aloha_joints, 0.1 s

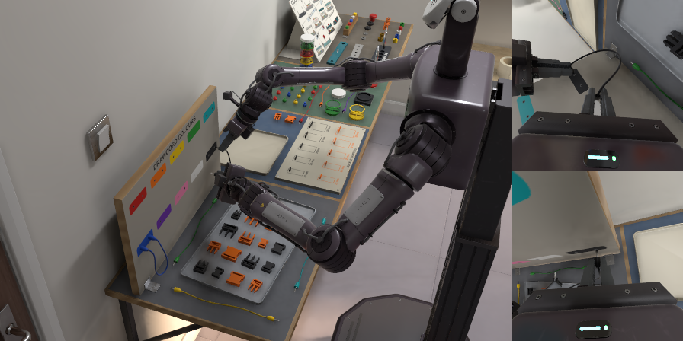R joints 60 18 -54 67 -60 -41 114, 683 -42 145, 50 20 -84, -4 -97 -26, 10. L joints 36 41 -55 86 -18 -2 -69, 648 76 123, 65 -65 -39, 10 59 -80, 10. Torso joints 781. Base. Camera 54 1362 1276, 27 -73 -63, -94 -35 0
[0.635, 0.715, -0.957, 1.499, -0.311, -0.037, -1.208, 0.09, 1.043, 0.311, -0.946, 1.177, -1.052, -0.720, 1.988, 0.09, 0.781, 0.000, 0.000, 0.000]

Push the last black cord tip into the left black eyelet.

[0.635, 0.715, -0.957, 1.499, -0.311, -0.037, -1.208, 0.00, 1.054, 0.299, -0.950, 1.151, -1.043, -0.723, 1.976, 0.00, 0.781, 0.000, 0.000, 0.000]
